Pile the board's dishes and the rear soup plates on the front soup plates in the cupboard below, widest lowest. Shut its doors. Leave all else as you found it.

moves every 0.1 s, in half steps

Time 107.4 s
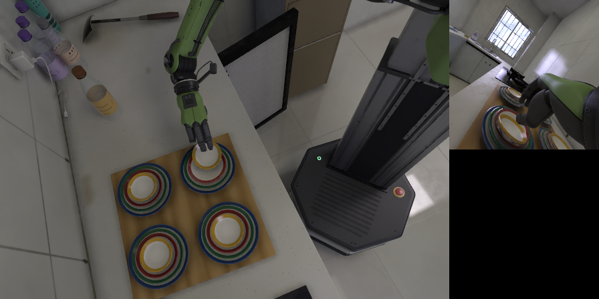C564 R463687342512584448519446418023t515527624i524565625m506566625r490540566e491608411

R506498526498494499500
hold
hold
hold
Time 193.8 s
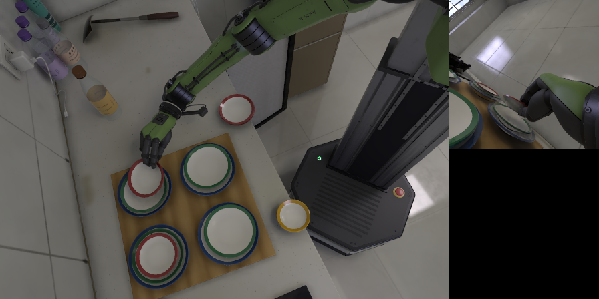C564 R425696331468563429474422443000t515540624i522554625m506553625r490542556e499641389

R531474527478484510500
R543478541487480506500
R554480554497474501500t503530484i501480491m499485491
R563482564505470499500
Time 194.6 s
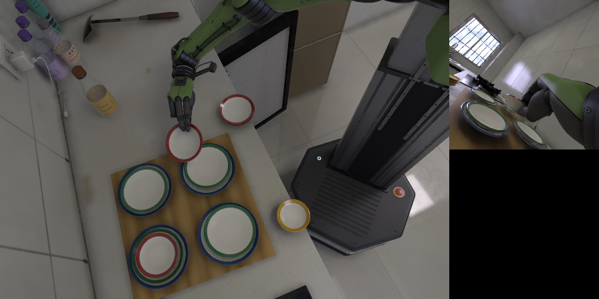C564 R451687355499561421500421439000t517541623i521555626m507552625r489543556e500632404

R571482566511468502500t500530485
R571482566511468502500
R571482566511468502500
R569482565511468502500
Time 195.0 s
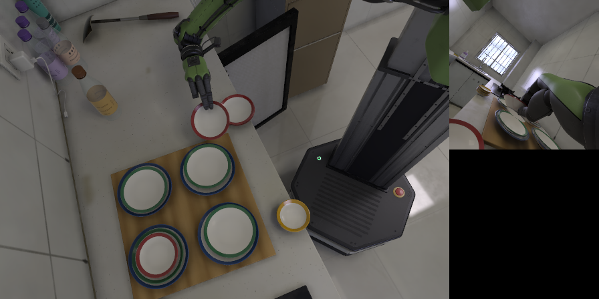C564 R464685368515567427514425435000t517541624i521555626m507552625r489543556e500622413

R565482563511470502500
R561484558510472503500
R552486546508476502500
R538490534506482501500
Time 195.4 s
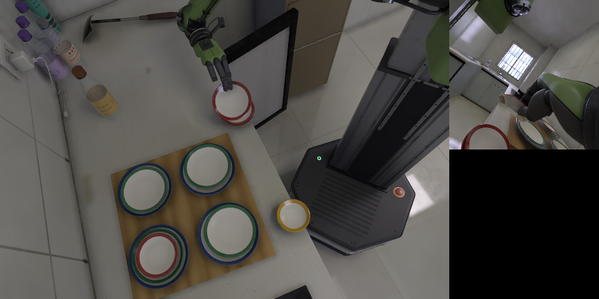C564 R478682382528573437530431434000t517541624i521555626m507552625r489543556e499611419

R521494516t499530485i499481491
hold
hold
R500502500500502500500
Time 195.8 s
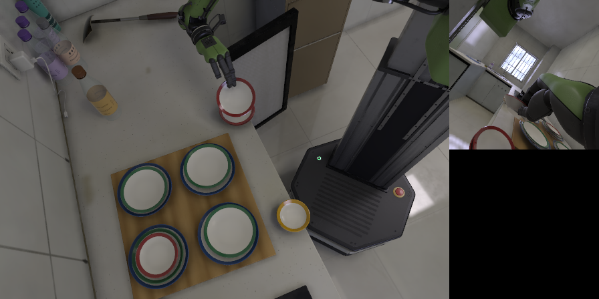C564 R480681384529573438531432434000t516541624i520555626m507552625r489543556e499609419

R504522500500512500500
R507546500500526500500
R508556502500532500500
R508556507499530502500t498529485i499480491
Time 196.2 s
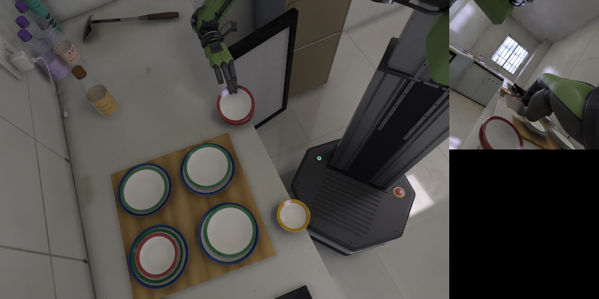C564 R481691384518573434519432429000t516541624i520555626m507552625r489543556e505616421

R508552514499528502500
R507548520500528500500
R506542517500524500500i497483492m498483490
R506536510500518500500t498523490i498488495m498487493
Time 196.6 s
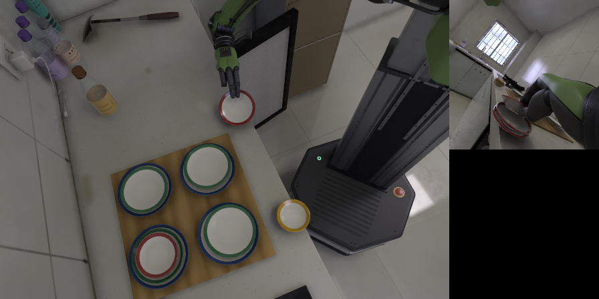C564 R482701387505573431505431428000t514540624i521553625m506553625r489543556e514626421

R505522503502510501500t500508497i500496499m500495498
Rt501500500i502501500m501501500
Rt501499500i500503500m501502500
Rt500498499i500504500m500504500
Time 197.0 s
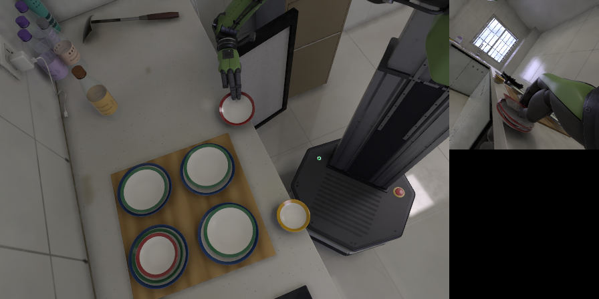C564 R482703387503573432503432427003t515537625i522555625m507555626r489543556e515628421

Rt500497499i500505500m500505500
Rt500495500i501506500m500506500r500498504
Rt500495500i501504500r500499505
Rt500496500r501499505
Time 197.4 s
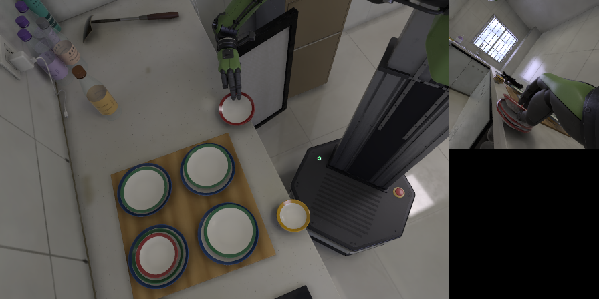C564 R482703387503573432503432427013t515532624i523560625m507561626r489542559e515628421

Rr501499506
Rt500499500m499500500
Rr500499504
Rt500501500
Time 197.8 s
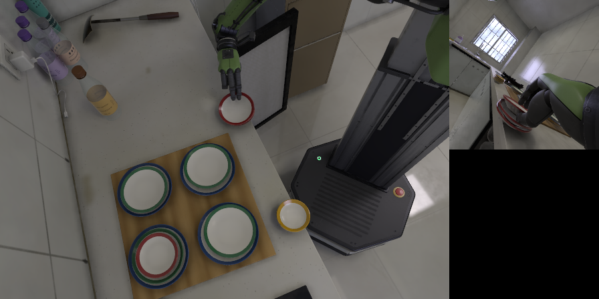C564 R482703387503573432503432427017t515529624i523561625m506561626r490540565e515628421

Rt500502500
R500500500t500503500r500500501
R499500502t500498500i500505500m500505500
R499496509
R501492519t500497500m500504500
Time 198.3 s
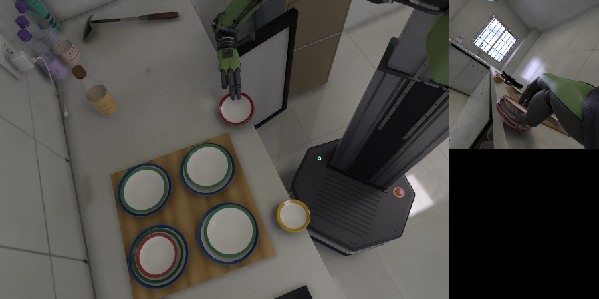C564 R482702388503573432503432427021t515528625i523564625m506565626r490540566e515628421

R497482526504494500500t500498500
R491470525512486500500
R475450507513472501500t500501500
R463438481512464503500
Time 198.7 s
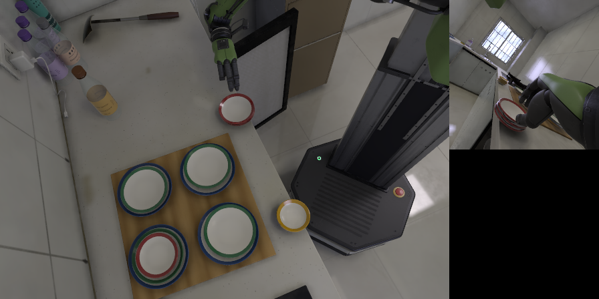C564 R480696393509577437512437424024t515526625i523566625m506566626r490540566e510620422

R457456443511472502500
R456480412507486500500
R457494399504496500500
R458496397503502502500
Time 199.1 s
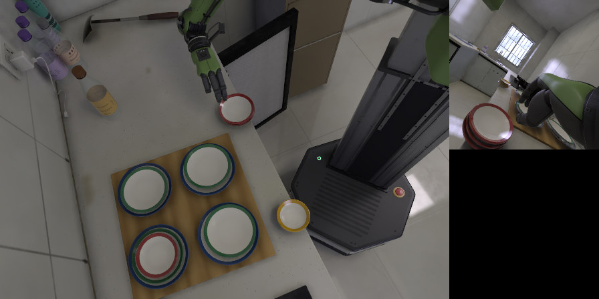C564 R472690379517581444523441422023t515527625i523566625m506566626r490540566e499611418

R458498400503508502500
R458498400502512501500
R457500399502518501500
R458500400503522502500
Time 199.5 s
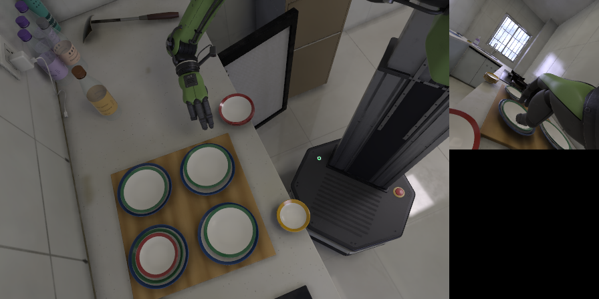C564 R463689357513582445518443420023t515528625i523566625m506566626r490540566e494612413

R458500400503526502500
R459498398503530502500
R460500401504534500500
R462500402504540500500
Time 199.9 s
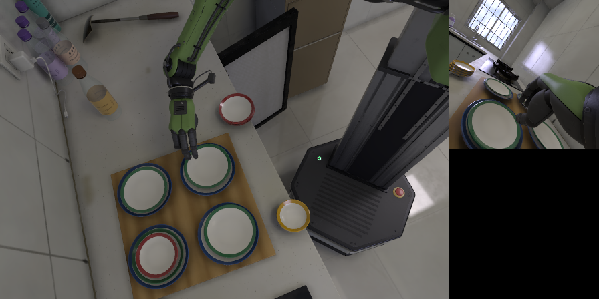C564 R454689336502584446503446416023t515528625i523566625m506566626r490540566e493614410

R463500407502544501500
R467500417502544501500
R471500426502546501500
R475500430502546501500
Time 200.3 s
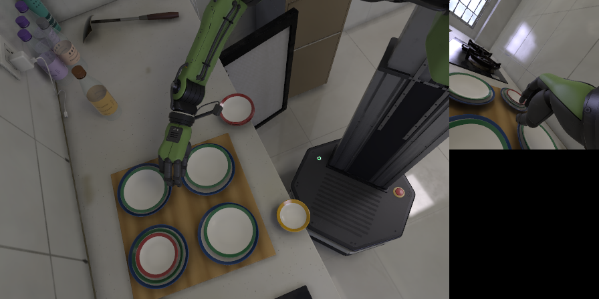C564 R445689315484585451473448419023t515528625i523566625m506566626r490540566e495622407

R478500434503548499500
R476500433503548499500
R470500423502546501500
R465500413503544499500
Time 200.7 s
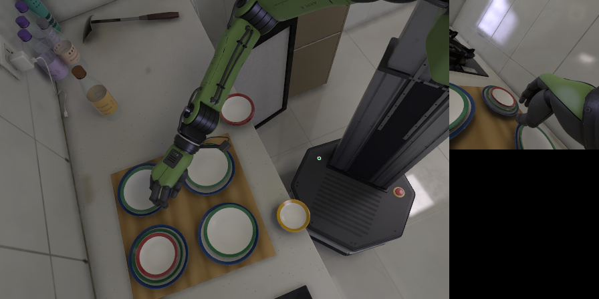C564 R439688301468586460447449433023t515528625i523566625m506566626r490540566e502638397

R460500401502536497500
R456500396502524497500
R457498399504514498500
R458496404504510498500
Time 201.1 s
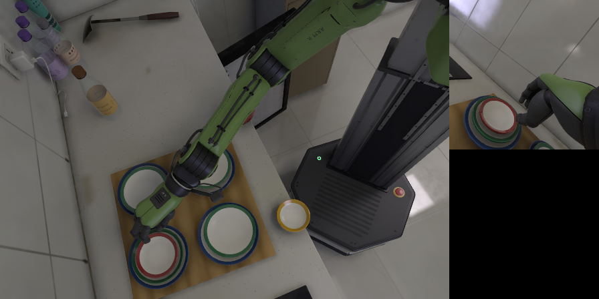C564 R430689279463588469433452444023t515528625i523566625m506566626r490540566e506652369

R466496423
R473496443
R484498472500500500500
hold
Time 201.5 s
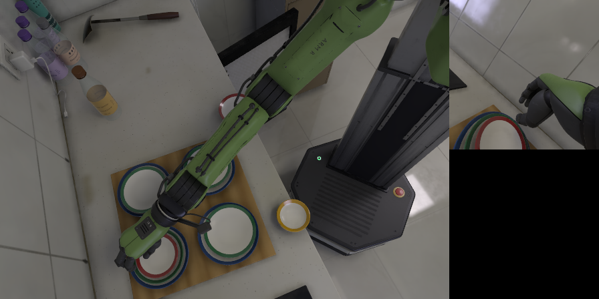C564 R425688266463588470431453445023t515528625i523566625m506566626r490540566e505651352

hold
R501500503500500500500
R499500497
R490508485
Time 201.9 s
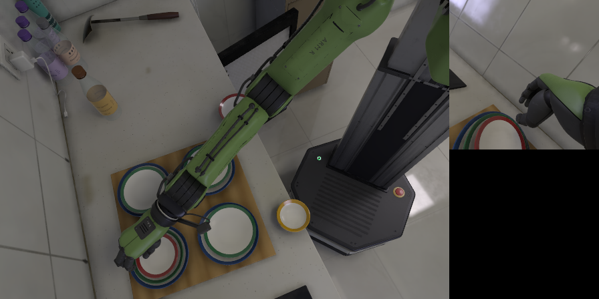C564 R425688266463588471431453445023t515528625i523566625m506566626r490540566e505651352

R477514471
R469522461
R466526459
R469528466
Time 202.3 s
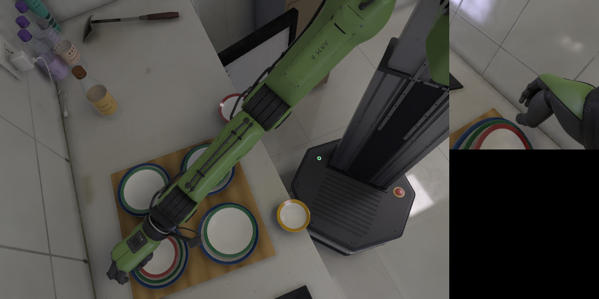C564 R420692260463588471431453445023t515528625i523566625m506566626r490540566e503647339

R475528474
R488528489
R498528499
R505520507
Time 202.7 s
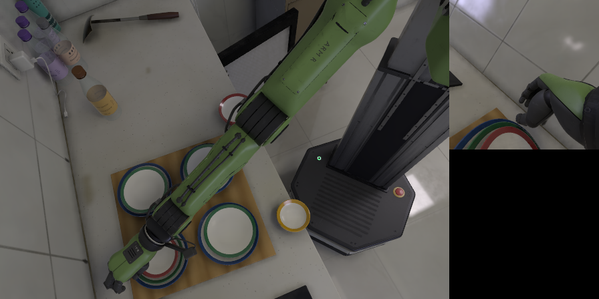C564 R416699256463588471431453445023t515528625i523566625m506566626r490540566e500640329

R509510512
R513506517500500500500
R513506517500498500500
R515508518
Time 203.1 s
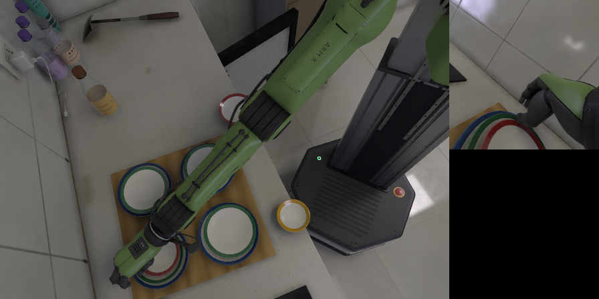C564 R418701258463588470432453444021t515529624i523566625m506566626r490540566e502644333

R515508518
R516508516
R514504515500498500500t500497500
R510486510
